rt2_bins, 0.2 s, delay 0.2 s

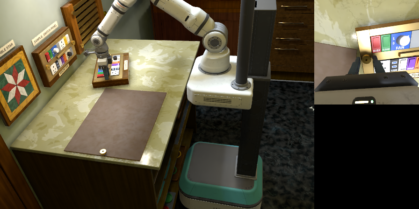R 650 39 69, 0 0 -100, 28 -96 0, 36. Base. Camera -88 1347 940, 27 -75 -60, -96 -26 -9

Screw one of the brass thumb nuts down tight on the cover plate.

0 128 128 129 128 128 214 170 128 128 128
